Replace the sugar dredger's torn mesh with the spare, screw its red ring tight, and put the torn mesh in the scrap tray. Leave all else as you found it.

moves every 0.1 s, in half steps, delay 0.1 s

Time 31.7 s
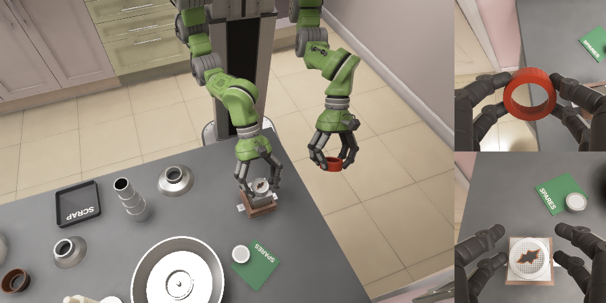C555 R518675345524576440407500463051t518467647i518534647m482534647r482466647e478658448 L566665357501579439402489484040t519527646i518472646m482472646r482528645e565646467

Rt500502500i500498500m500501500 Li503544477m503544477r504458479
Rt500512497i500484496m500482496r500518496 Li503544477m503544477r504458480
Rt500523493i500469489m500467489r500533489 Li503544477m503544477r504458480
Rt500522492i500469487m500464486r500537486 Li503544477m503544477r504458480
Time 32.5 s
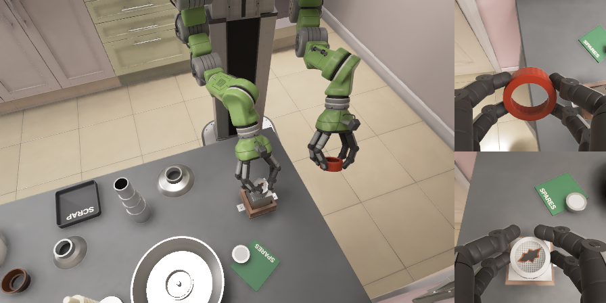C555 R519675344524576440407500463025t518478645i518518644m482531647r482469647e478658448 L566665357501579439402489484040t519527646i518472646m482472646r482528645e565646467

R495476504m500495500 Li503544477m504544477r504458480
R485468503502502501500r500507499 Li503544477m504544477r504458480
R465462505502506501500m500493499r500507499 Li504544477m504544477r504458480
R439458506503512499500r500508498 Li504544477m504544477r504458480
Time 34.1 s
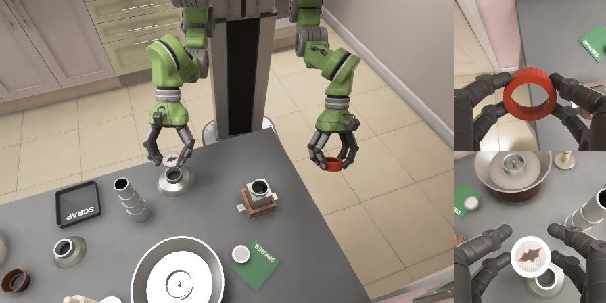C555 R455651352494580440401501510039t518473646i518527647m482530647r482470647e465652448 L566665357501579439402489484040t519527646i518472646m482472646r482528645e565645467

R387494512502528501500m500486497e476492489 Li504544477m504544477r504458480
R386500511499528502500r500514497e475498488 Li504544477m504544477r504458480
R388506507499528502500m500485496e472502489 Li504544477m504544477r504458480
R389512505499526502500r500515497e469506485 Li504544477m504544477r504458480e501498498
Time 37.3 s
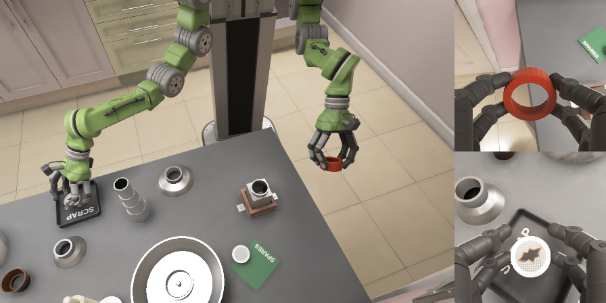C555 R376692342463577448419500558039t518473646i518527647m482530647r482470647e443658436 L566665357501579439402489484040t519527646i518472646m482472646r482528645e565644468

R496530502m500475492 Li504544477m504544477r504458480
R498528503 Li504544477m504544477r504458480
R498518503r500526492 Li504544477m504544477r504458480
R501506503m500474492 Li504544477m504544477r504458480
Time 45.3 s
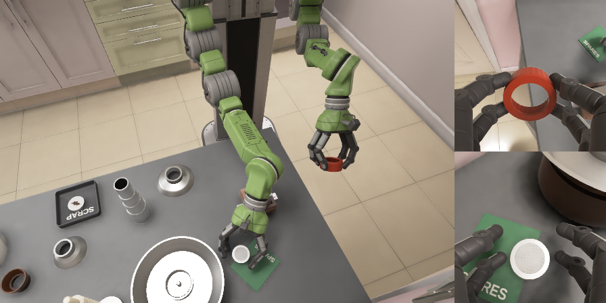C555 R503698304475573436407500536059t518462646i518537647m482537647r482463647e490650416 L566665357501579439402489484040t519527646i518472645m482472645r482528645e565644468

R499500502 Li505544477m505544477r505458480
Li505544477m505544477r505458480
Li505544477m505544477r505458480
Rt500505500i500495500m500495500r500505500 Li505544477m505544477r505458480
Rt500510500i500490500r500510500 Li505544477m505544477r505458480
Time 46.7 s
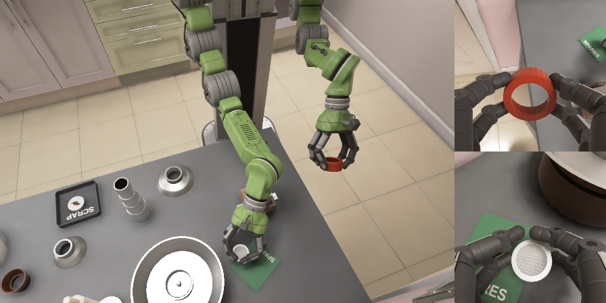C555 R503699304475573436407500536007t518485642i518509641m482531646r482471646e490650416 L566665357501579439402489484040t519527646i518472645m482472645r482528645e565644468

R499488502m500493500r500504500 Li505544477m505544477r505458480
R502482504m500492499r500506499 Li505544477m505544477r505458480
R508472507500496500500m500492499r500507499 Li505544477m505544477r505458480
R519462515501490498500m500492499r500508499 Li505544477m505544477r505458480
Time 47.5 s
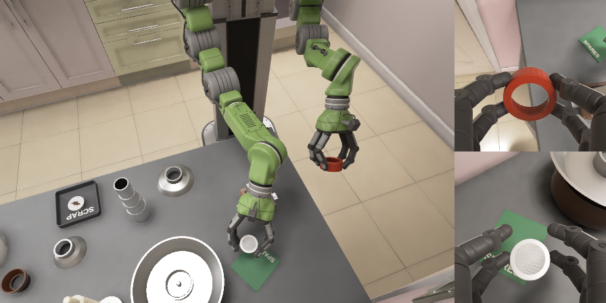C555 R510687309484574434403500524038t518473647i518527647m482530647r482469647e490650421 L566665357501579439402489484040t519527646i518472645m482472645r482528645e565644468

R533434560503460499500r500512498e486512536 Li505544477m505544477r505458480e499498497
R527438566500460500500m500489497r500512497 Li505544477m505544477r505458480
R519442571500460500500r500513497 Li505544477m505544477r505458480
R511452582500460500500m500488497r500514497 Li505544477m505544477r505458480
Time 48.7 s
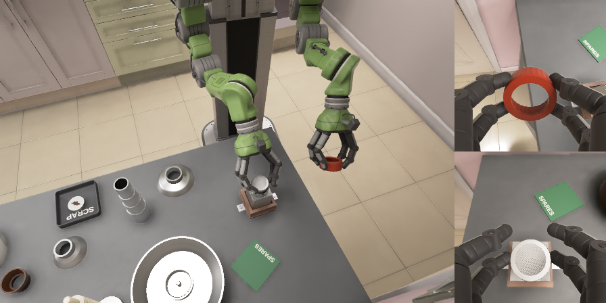C555 R518672344525573437407500464038t518473647i518527647m482530647r482470647e477660448 L566665358501579439402489484040t519527646i518472645m482472645r482528645e565643468

Rm500483496r500518495 Li505544477m505544477r505458480
Li505544477m505544477r505458480
Rm500482495r500519495 Li505544477m505544477r505458480
Rr500519495 Li505544477m505544477r505458480
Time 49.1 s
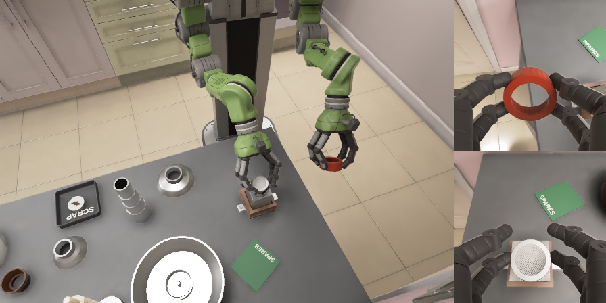C555 R518672344525573437407500463038t518473647i518527647m482530647r482470647e477660448 L566665358501579439402489484040t519527646i518472645m482472645r482528645e565643468

R501504503m500481495r500520495 Li505544477m505544477r505458480
R502510501 Li505544477m505544477r505458480
R500512500m500480495r500521495 Li505544477m505544477r505458480
R500510500r500521494 Li505544477m505544477r505458480
R499508502m500479494 Li505544477m505544477r505458480
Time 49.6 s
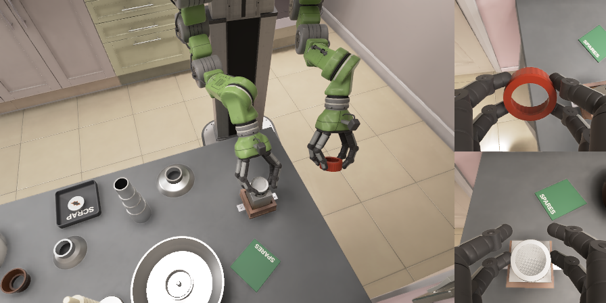C555 R519674344525573437407500463038t518473647i518527647m482530647r482470647e477661449 L566665358501579439402489484040t519527646i518472645m482472645r482528645e565643468

R499508502r500522494 Li505544477m505544477r505458480
R498506503m500478494 Li505544477m505544477r505458480
Rr500523494 Li505544477m505544477r505458480
R499502502m500478494 Li505544477m505544477r505458480
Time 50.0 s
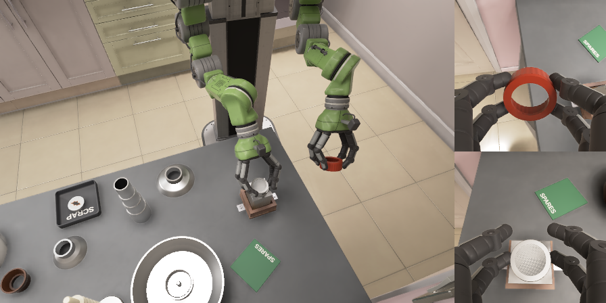C555 R519675344525573437407500463038t518473647i518527647m482530647r482470647e477661449 L566665358501579439402489484040t519527646i518472645m482472645r482528645e565643468

Rm500477494r500524493 Li505544477m505544477r505458480
Rt500497500i500503500m500480494r500521494 Li505544477m505544477r505458480
Rt500492500i500508500m500486496r500515495 Li505544477m505544477r505458480
Rt500487500i500514500m500493497r500508497 Li505544477m505544477r505458480
Rt500488500i500512500m500496498r500505497 Li505544477m505544477r505458480
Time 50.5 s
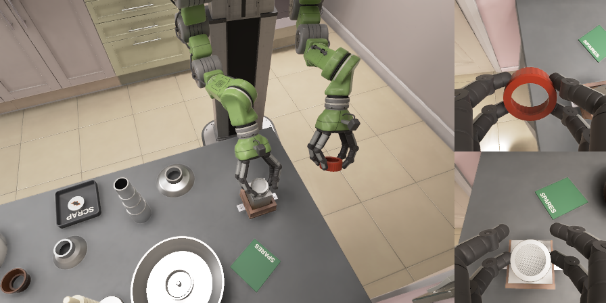C555 R519675344525573437407500463048t518467647i518532647m482530646r482470646e477661449 L566665358501579439402489484040t519527646i518472645m482472645r482528645e565643468

Rt500493500m500498498r500503498 Li505544477m505544477r505458480
Rm500500499r500501499 Li505544477m505544477r506458480
Rm500502500r500499500 Li505544477m505544477r506458480
Rm500504501r500497500 Li505544477m505544477r506458480
Rm500505501r500496501 Li505544477m505544477r506458480
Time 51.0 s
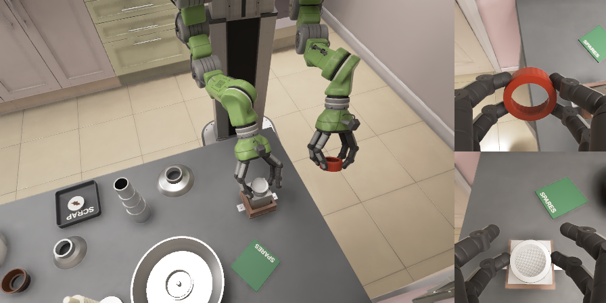C555 R519676344525573437407500463067t518458647i518542647m482532645r482468645e477661449 L566665358501579439402489484040t519527646i518472645m482472645r482528645e565643468

Rm500508501r500495501 Li505544477m505544477r506458480
Rm500507501r500493501 Li505544477m505544477r506458480
Rr500493501 Li505544477m505544477r506458480
Rm500503500 Li505544477m505544477r506458480
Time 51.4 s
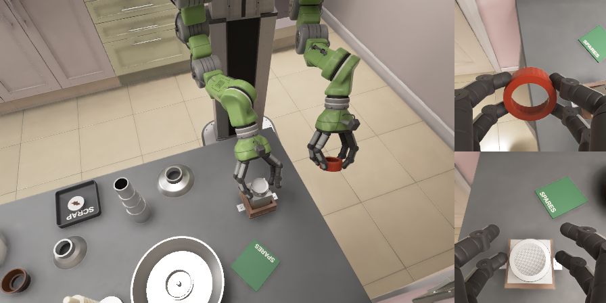C555 R518676344525573437407500463067t518458647i518542647m482539646r482463646e477662449 L566665358501579439402489484040t519527646i518472645m482472645r482528645e565643468

R499494502 Li505544477m505544477r506458480
R499490502 Li505544477m505544477r506458480
R499482502 Li505544477m505544477r506458480
R499476502 Li505544477m505544477r506458480
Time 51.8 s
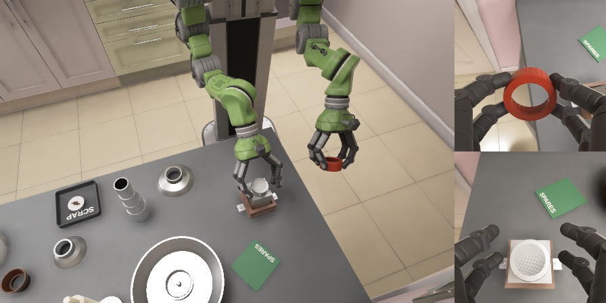C555 R518675344525573437407500463067t518458647i518542647m482542647r482458647e477661449 L566665358501579439402489484040t519527646i518472645m482472645r482528645e565643468

R492470502500502500500e501492494 L489498499502502501500i505544477m505544477r506458480e498508487
R481466501500504500500e500492491 L475500491504506500500i505544477m505544477r506458480e496510475
R457466499500510500500e495494493 L454502480512510500500i505544477m505544477r506458480
R430466497500516500500 L434502471520516498500i505544477m505544477r506458480
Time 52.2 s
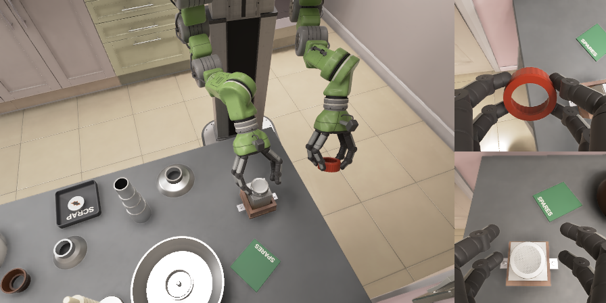C555 R517670344524573436407500464067t518458647i518542647m482542647r482458647e477660448 L564665357500580440402489485040t519527646i518472645m482472645r482528645e565645466

R408474496500520500500 L422500467527518497500i505544477m505544477r506458480
R396480496500522500500 L419500468530518496500i505544477m505544477r506458480
R392480496500522500500 L420500470532518496500i505544477m505544477r506458480
R394478497500524500500 L423500474532518496500i505544477m505544477r506458480
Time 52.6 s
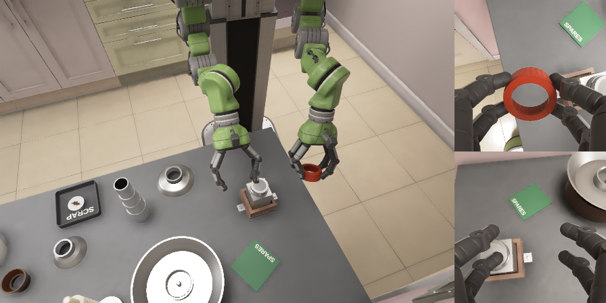C555 R502664343518573434403500475067t518458647i518542647m482542647r482458647e474659449 L551666351496588453401492494040t519527646i518472645m482472645r482528645e560636451

R395478495502524501500 L427496479532516496500i505544477m505544477r506458480
R396478496501524503500 L427496483532516493500i505544477m505544477r506458480
R403476496499522502500 L425498490532516493500i505544477m505544477r506458480
R416478498499520502500 L424504496529516494500i505544477m505544477r506458480
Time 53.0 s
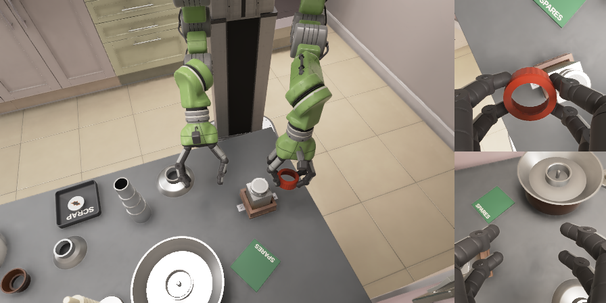C555 R477660342505573432400500493067t518458647i518542647m482542647r482458647e470657448 L534667346496598479400497506040t519527646i518472645m482472645r482528645e552622434

R438482499500516500500 L432510502524514495500i506544477m505544477r506458480
R462490501500510500500 L446516506518512497500i506544477m506544477r506458480
R485494503 L468518507511508497500i506544477m506544477r506458480
R498496503499502502500 L488514505i506544477m506544477r506458480
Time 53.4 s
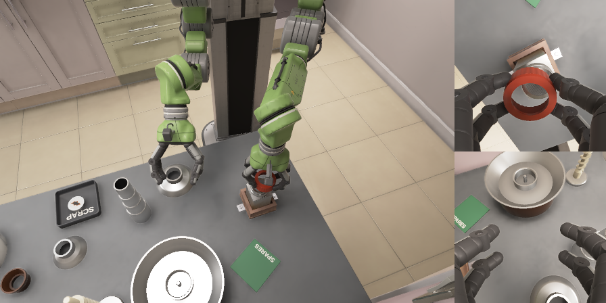C555 R463657341498573432400501504067t518458647i518542647m482542647r482458647e467655447 L519670347499600498401500516040t519527646i518472645m482472645r482528645e543611422

L500508504i506544477m506544477r506458480
R503498502 L501500503499500502500i506544477m506544477r506458480
L501498503i506544477m506544477r506458480
Lt498470487i506544477m506544477r506458480
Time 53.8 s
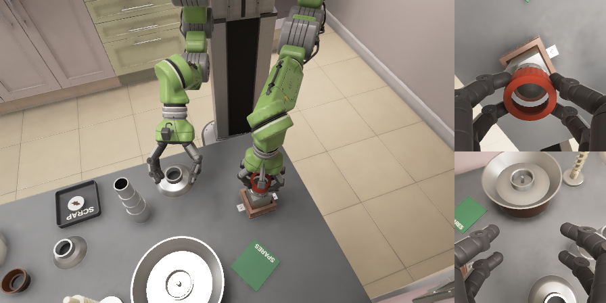C555 R463656341497573432400500505067t518458647i518542647m482542647r482458647e467655447 L518672347500600500402500517040t519527646i518472645m482472645r482528645e542611421

Li506544477m506544477r506458480
Li506544477m506544477r506458480
R502498504 Li506544477m506544477r506458480
R505498503 L505496503i506544477m506544477r506458480
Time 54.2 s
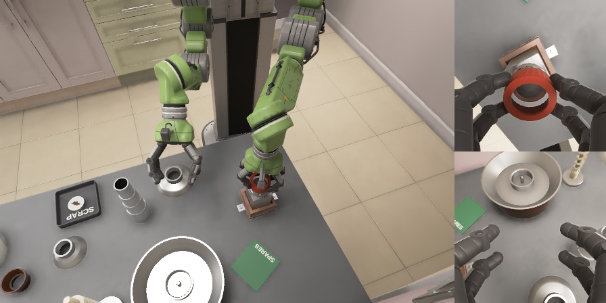C555 R462656341497573432400500505067t518458647i518542647m482542647r482458647e467655447 L517673347500600500402500517040t518528646i518472645m482472645r482528645e542611421

Li506544477m506544477r506458480
Li506544477m506544477r506458480
Li506544477m505544477r506458480
Li505544477m505544477r506458480
L501500503500494500500i505544477m505544477r506458480e499506497
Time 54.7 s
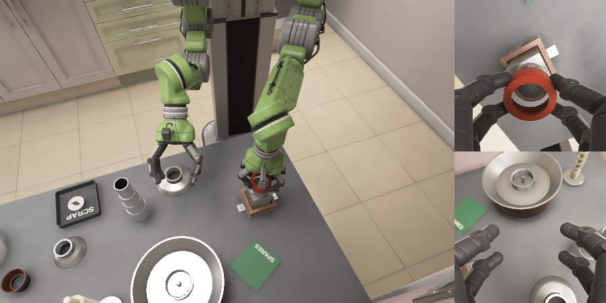C555 R463657341497573432400500505067t518458647i518542647m482542647r482458647e467655447 L518672347500600500402500517040t518528646i518472645m482472645r482528645e542611421

Re500500496 L501504505500482500500i505544477m505544477r506458480e499516497
Re499498497 L501508505500472500500i505544477m505544477r506458480e499522497
L501508503500468500500i505544477m505544477r506458480
L501508503500468500500i505544477m505544477r506458480
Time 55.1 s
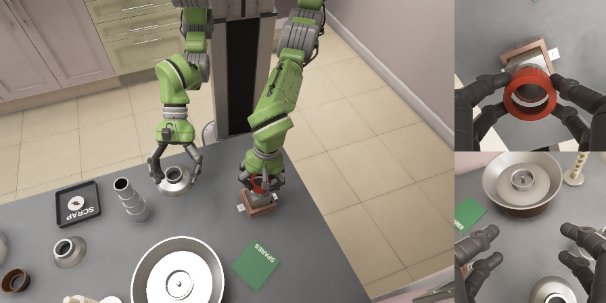C555 R463656341497573432400500505067t518458647i518542647m482542647r482458647e467655447 L518674347500600500400500503040t518528646i518472645m482472645r482528645e542614421

L501508503500468500500i505544477m505544477r506458480
L502510504500468500500i505544477m505544477r506458480
L502510504500468500500i505544477m505544477r506458480
L502508504500474500500i505544477m505544477r505458480
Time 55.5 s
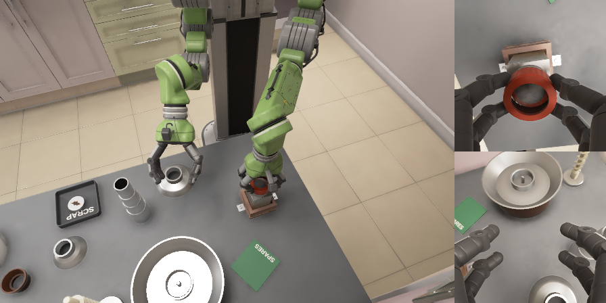C555 R463657341497573432400500505067t518458647i518542647m482542647r482458647e467655447 L518676347500600500402500481040t518528646i518472645m482472645r482528645e542614421

L502508504500486500500i505544477m505544477r505458480
L501508503i505544477m505544477r505458480
L502512504i505544477m505544477r505458480
L502510504500500500500i505544477m505544477r505458480
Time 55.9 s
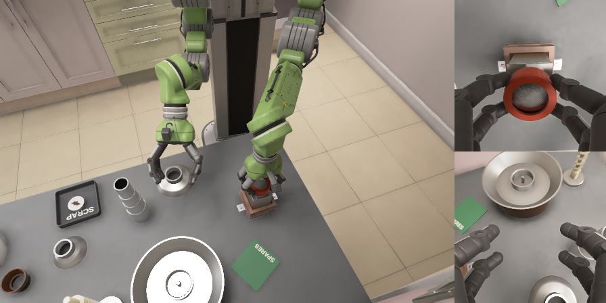C555 R463656341497573432400500505067t518458647i518542647m482542647r482458647e467655447 L518678347500600500404500472040t518528646i518472645m482472645r482528645e542614421

Li505544477m505544477r505458480
Li505544477m505544477r505458480
Li505544477m505544477r505458480
Li505544477m505544477r505458480
Re499498497 L502500504500510500500i505544477m505544477r505458480e499512497
L502500504500530500500i505544477m505544477r505458480
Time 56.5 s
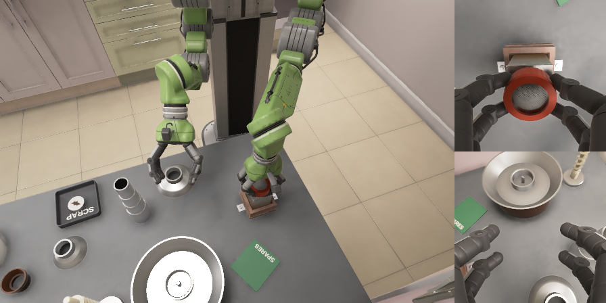C555 R463656341497573432400500505067t518458647i518542647m482542647r482458647e467655447 L518678347500600500404500471040t518528646i518472645m482472645r482528645e542614421

L501502503500556500500i505544477m505544477r505458480
L502502504500584500500t499470487i505544477m505544477r505458480
L501500505500602500500i505544477m505544477r505458480
L502502504500610500500i505544477m505544477r505458480
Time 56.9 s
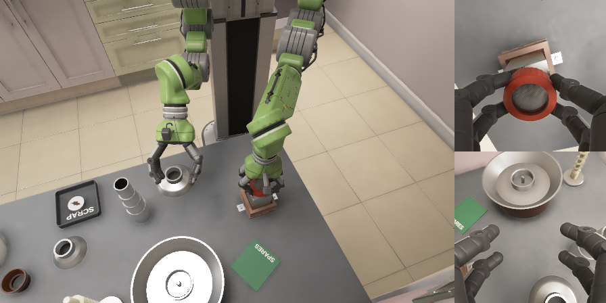C555 R463656341497573432400500505067t518458647i518542647m482542647r482458647e467655447 L518678347500600500400500507040t518528646i518472645m482472645r482528645e542617421

L501502503500612500500i505544477m505544477r505458480
L502502504500610500500i505544477m505544477r505458480
L502502504500610500500i505544477m505544477r505458480
L502502504500610500500i505544477m505544477r505458480
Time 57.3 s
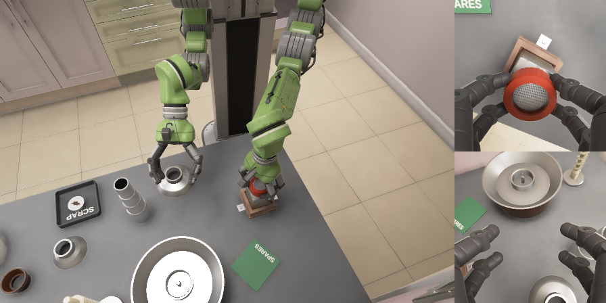C555 R463656341497573432400500505067t518458647i518542647m482542647r482458647e467655447 L518679347500600500434500575040t518528645i518472645m482472645r482528645e542621421

L502502504500610500500i505544477m505544477r505458480
L502502504500608500500i505544477m505544477r505458480
L502502504500610500500i505544477m505544477r505458480
L501502503500610500500i505544477m505544477r505458480
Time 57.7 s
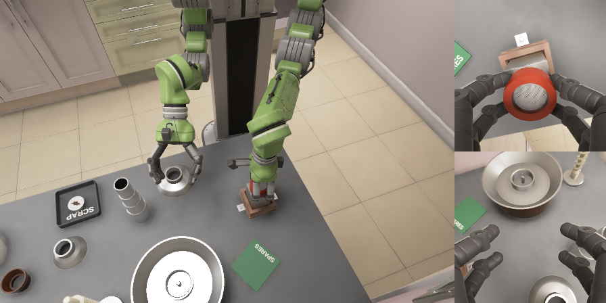C555 R463656341497573432400500505067t518458647i518542647m482542647r482458647e467655447 L518679347500600500505500600040t518528645i518472645m482472645r482528645e542624420

L501502503500610500500i505544477m505544477r505458480
L501502503500610500500i505544477m505544477r505458480
L501502503500610500500i505543478m505544477r505458480
L501502503500610500500i505544478m505544477r505458480
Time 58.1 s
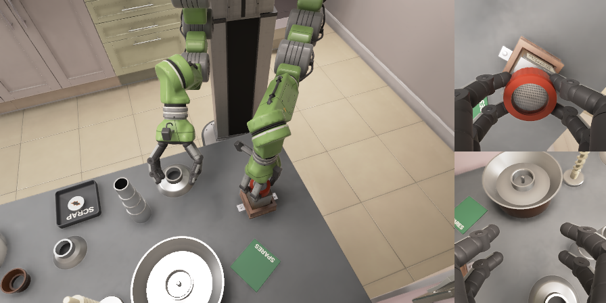C555 R463656341497573432400500505067t518458647i518542647m482542647r482458647e467655447 L518679347500600500573500568040t518528645i518472645m482472645r482528645e542627420

L501502503500610500500i505543478m505544477r505458480
L501502503500610500500i505544477m505544477r505458480
L502502504500610500500i505543477m505544477r505458480
L502502504500608500500i505543478m505544477r505458480
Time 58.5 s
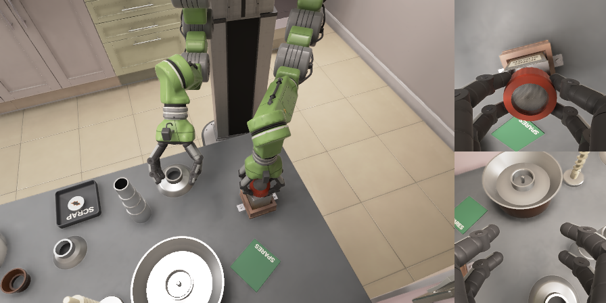C555 R463656341497573432400500505067t518458647i518542647m482542647r482458647e467655447 L518679347500600500600500497040t518528646i518472645m482472645r482528645e541630420

L501502503500608500500i505543478m505544477r505458480
L501502503500610500500i505543478m505544477r505458480
L501502503500610500500i505543478m505544477r505458480
L501502505500610500500i505543478m504544477r505458480
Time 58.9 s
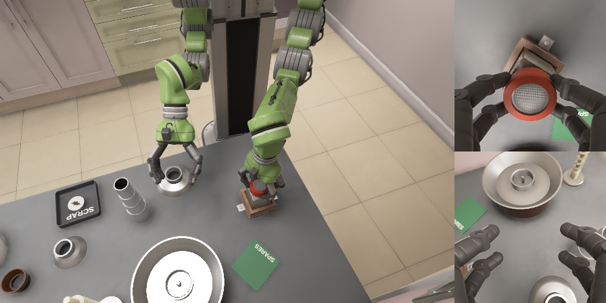C555 R463656341497573432400500505067t518458647i518542647m482542647r482458647e467655447 L518679347500600500570500429040t518528646i518472645m482472645r482528645e541632419

L501502505500610500500i504543478m504544477r505458480
L501502503500610500500i504543478m504544477r505458480
L501502503500610500500i504543478m504544477r505458480
L501502505500610500500i504543478m504544477r505458480
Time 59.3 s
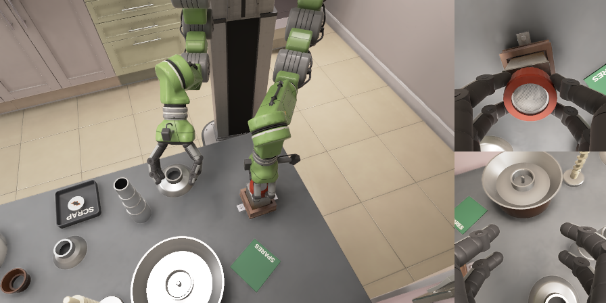C555 R463657341497573432400500505067t518458647i518542647m482542647r482458647e467655447 L518679347500600500500500400040t518528645i518472645m482472645r482528645e541634419

L501502505500600500500i504543478m504544477r505458480
L500502504500580500500i504543478m504544477r505458480
L501502503500554500500i504543478m504544477r505458480
L501500505500526500500i504543478m504544477r504458480
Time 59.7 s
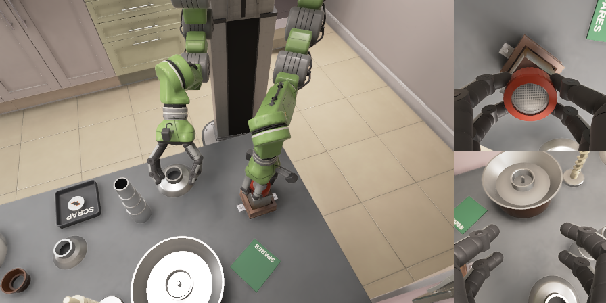C555 R463657341497573432400500505067t518458647i518542647m482542647r482458647e467655447 L518679347500600500437500423040t518528646i518472645m482472645r482528645e541635419

Li504543478m504544477r504458480e499508495
Lt500469487i504543478m504544477r504458480
L501502503i504543478m504544477r504458480
Li504543478m504544477r504458480
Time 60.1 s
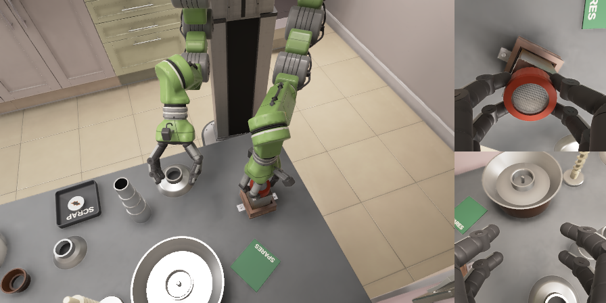C555 R463656341497573432400500505067t518458647i518542647m482542647r482458647e467655447 L518679347500600500428500430040t518528646i518472645m482472645r482528645e541636419

Li504543478m504544477r504458480
L501498503i504543478m504543477r504458480
Li504543478m504543477r504458480
Li504543478m504543477r504458480
Li504543478m504543477r504458480
Li504543478m504543478r504458480
Li504543478m504543478r505458480
Li504543478m504543478r505458480
Li504543478m504543477r505458480
Lt499476492i503534486m503535486r503467487
Lt500492498i501513497m501513497r501488497
Lt500501500i500500501m500500501r500500501
Lt500501500i500499500m500499500r500501500
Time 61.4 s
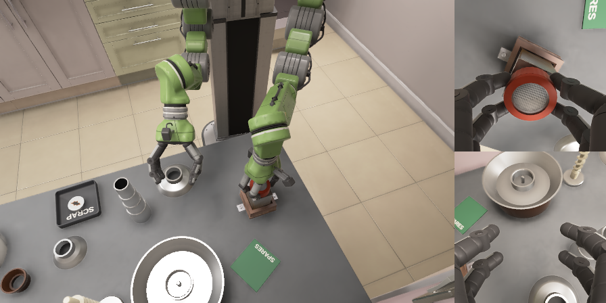C555 R463656341497573432400500505067t518458647i518542647m482542647r482458647e467655447 L518679347500600500428500430043t519529646i518471646m482471646r482529646e541635418

Lt500501500i500499500m500499500r500501500
Lt500502500i500499500m500499500r500501500
Lt500505500i500496500m500495500r500505500
Lt499507500i500494500m500494500r500506500
Lt499504500i500494500m500494500r500506500
Li500497500m500497500r500503500
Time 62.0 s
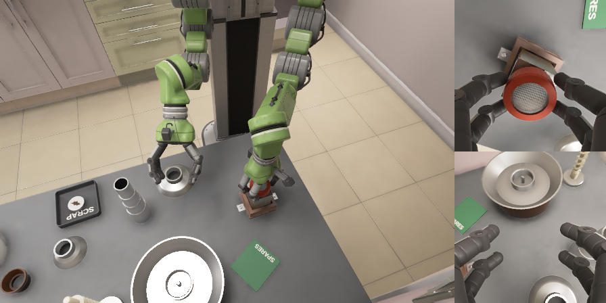C555 R463657341497573432400500505067t518458647i518542647m482542647r482458647e467655447 L518679347500600500428500430053t519535646i518466646m482466646r482534646e541635418

L502496504500496500500t500500501
L502498504500478500500
L502500504500454500500i500500501
L501500503500426500500
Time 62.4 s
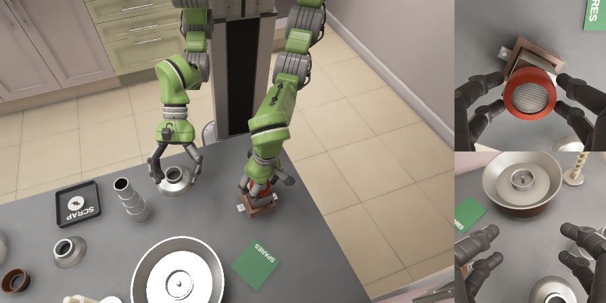C555 R463656341497573432400500505067t518458647i518542647m482542647r482458647e467655447 L518679347500600500433500426057t518536647i518463646m482463646r482537646e541635418

L501498503500402500500m500500501
L500496504500392500500
L501496505500388500500
L501496503500388500500
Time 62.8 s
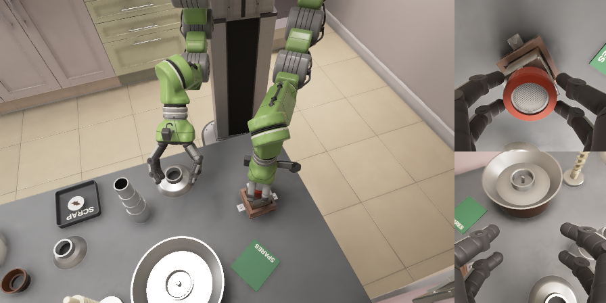C555 R463657341497573432400500505067t518458647i518542647m482542647r482458647e467655447 L518679347500600500489500401057t518536647i518463647m482463647r482537646e541634419

L501498503500388500500
L502496504500390500500
L502498504500390500500e503492502
L502498504500388500500
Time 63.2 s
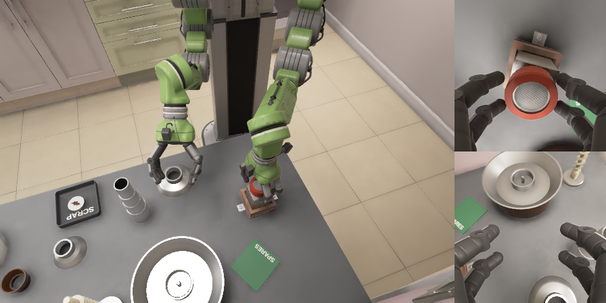C555 R463656341497573432400500505067t518458647i518542647m482542647r482458647e467655447 L518679347500600500563500422057t518536647i518463647m482463647r482537646e541631419

L501498503500388500500
L501498503499390502500
L501498503500390500500e502488501
L502498504500388500500
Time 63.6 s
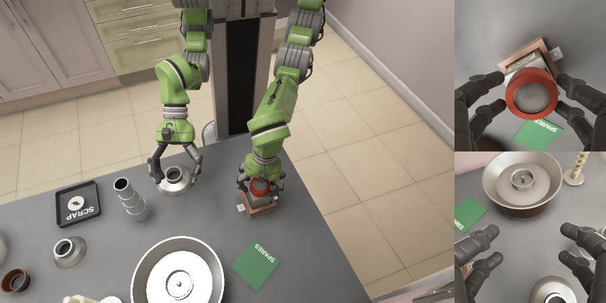C555 R463656341497573432400500505067t518458647i518542647m482542647r482458647e467655447 L517679347500600500600500490057t518536647i518463647m482463647r482537646e542629420

L501496503500390500500
L502500504500390500500
L501498503500388500500
L501498503500388500500e500486500
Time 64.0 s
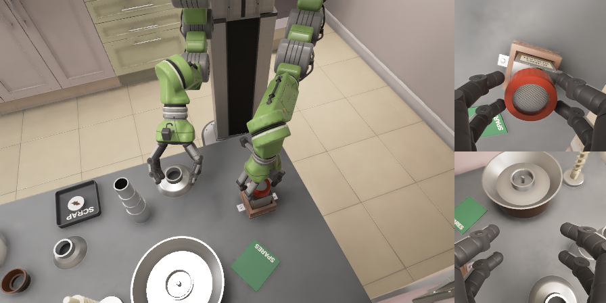C555 R463656341497573432400500505067t518458647i518542647m482542647r482458647e467655447 L518679347500600500577500564057t518536647i518463647m482463647r482537646e542626420

L501496503500390500500
L502498504500390500500
Re499498497 L503496502498390499500e500492500
L502498504498390499500e503504499
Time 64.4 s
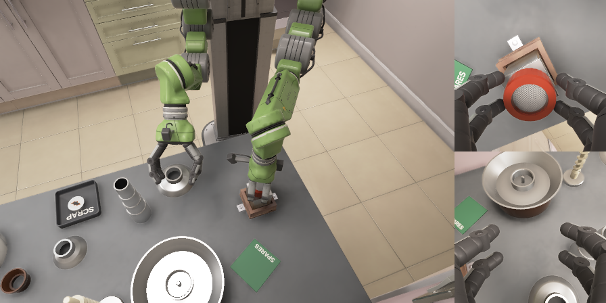C555 R463656341497573432400500505067t518458647i518542647m482542647r482458647e467655447 L518679347500600500508500600057t518536647i518463647m482463647r482537646e542622420

L501500503500388500500e503502499
L501498503499388502500e501498498
L501498503500388500500e503498499
L502498504500390500500e501502498
